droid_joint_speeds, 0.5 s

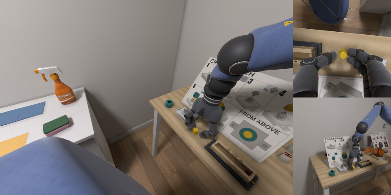R joints 128 5 -108 125 -56 23 129, 485 139 848, 0 0 -100, 14 99 0, 32, tips 0 -28 177, 15 27 178, -15 26 178. Torso joints 459. Base. Camera 111 63 1286, 50 59 -63, 76 -65 0

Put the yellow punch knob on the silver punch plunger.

[-0.01, 0.00, 0.00, 0.00, 0.00, -0.01, 0.00, 0.85, 0.000, 0.010, 0.000, 0.000, -0.012, 0.000, 0.000, -0.010, 0.000, 0.000, 0.000, 0.000, 0.000]
